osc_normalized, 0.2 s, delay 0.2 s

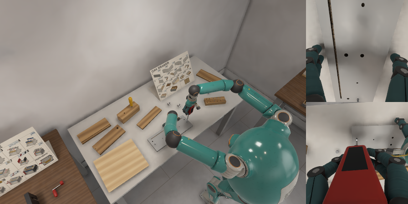R 533 57 188, 1 0 -100, -1 100 0, 35, tips 0 -27 144, 12 25 146, -12 26 146. L 543 218 22, -1 0 -100, -100 2 1, 126, tips 0 80 143, 12 -79 144, -12 -79 144. Base. Camera 28 759 1403, 48 -35 -80, -61 -80 -2

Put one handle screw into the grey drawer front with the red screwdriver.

[0.018, -0.270, 0.042, 0.000, 0.000, 0.000, 0.68, 0.000, 0.000, 0.000, 0.000, 0.000, 0.000, 0.000, 0.000, 0.000, -0.040, 0.038, 0.240, -0.031, -0.034, -0.002, -1.00, 0.000, 0.000, 0.000, 0.000, 0.000, 0.000, 0.000, 0.000, 0.000, 0.000, 0.000, 0.000]
